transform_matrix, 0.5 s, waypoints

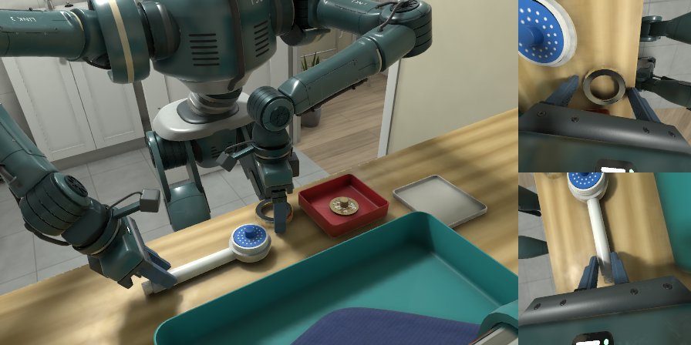R 445 -281 29, 0 50 -86, 100 0 0, 24. L 379 -49 15, 0 0 -100, -96 29 0, 90. Base. Camera 921 -331 511, -75 35 -56, 45 89 -5
right matrix: -0.002 1.000 -0.002 0.445 0.865 0.003 0.502 -0.281 0.502 -0.001 -0.865 0.029; gripper: 0.024
left matrix: -0.294 -0.956 -0.003 0.379 -0.956 0.294 0.004 -0.049 -0.003 0.004 -1.000 0.015; gripper: 0.090
base: 0.000 0.000 0.000

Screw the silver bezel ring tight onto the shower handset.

right matrix: -0.003 1.000 -0.002 0.445 0.865 0.004 0.502 -0.281 0.502 -0.001 -0.865 0.029; gripper: 0.001
left gripper: 0.045
